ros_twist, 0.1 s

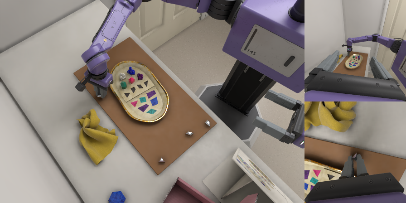R 549 -462 30, 15 3 -99, 18 -98 0, 14. L 411 56 336, 7 -99 -7, -98 -6 -18, 94. Camera 799 -31 928, -35 -25 -91, -60 80 1

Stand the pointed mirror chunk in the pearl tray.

right_twist: {linear: {x: -0.037, y: 0.031, z: 0.063}, angular: {x: -0.06, y: -0.06, z: -1.00}}
right_gripper: {position: 0.008}
left_twist: {linear: {x: 0.000, y: 0.000, z: 0.000}, angular: {x: 0.00, y: 0.00, z: 0.00}}
left_gripper: {position: 0.094}
